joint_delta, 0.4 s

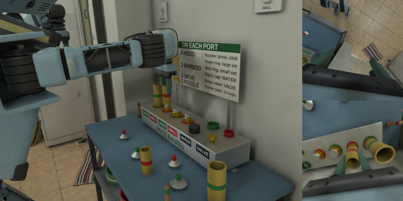R joints 118 22 -93 66 -87 89 -123, 623 -162 181, 0 0 -100, 24 97 0, 36. L joints 141 66 -85 124 -65 107 -117, 362 300 347, 0 1 -100, 0 100 1, 110. Torso joints 424. Base. Camera -90 -898 463, 61 73 -30, 75 -66 -7

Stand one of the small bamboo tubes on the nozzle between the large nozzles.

R485501496502491485501491 B500500500
